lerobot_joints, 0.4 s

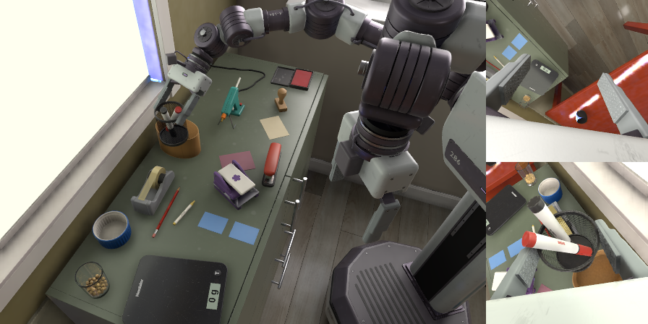R joints 108 49 -125 52 -21 39 -90, 755 -410 200, 65 44 -62, 56 -83 -1, 79. L joints 149 -5 -146 63 -84 77 129, 516 102 410, 0 0 -100, 0 100 0, 104. Torso joints 641. Camera 764 366 871, -18 -63 -75, -96 26 1
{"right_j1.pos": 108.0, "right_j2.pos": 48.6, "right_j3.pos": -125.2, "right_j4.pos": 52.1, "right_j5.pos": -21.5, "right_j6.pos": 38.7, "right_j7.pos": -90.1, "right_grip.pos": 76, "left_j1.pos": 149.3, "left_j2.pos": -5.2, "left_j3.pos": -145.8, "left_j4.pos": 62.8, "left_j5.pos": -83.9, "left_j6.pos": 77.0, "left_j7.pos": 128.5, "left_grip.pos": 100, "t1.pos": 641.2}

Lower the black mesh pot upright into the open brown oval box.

{"right_j1.pos": 105.5, "right_j2.pos": 48.9, "right_j3.pos": -127.1, "right_j4.pos": 42.2, "right_j5.pos": -19.6, "right_j6.pos": 47.7, "right_j7.pos": -92.8, "right_grip.pos": 67, "left_j1.pos": 149.3, "left_j2.pos": -5.1, "left_j3.pos": -145.7, "left_j4.pos": 62.8, "left_j5.pos": -83.9, "left_j6.pos": 76.9, "left_j7.pos": 128.5, "left_grip.pos": 100, "t1.pos": 641.2}
